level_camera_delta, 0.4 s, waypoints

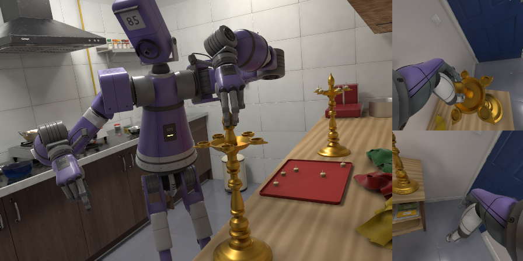R -343 312 782, 24 97 8, 32 0 -95, 52, tips 15 1 125, 15 93 126, 6 43 74, -10 40 66. L 66 128 737, 0 100 1, -7 -1 100, 30, tips 16 -25 124, 24 -70 126, 6 -68 125, -10 -41 59. Base. Camera 505, -2 19 98, 99 12 0

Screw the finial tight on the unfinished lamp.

R499500500500500500501t500500500i500500500m500501500r500500500 L500500500500422499498t499500501i500504500m500502501r500501508 B500500500
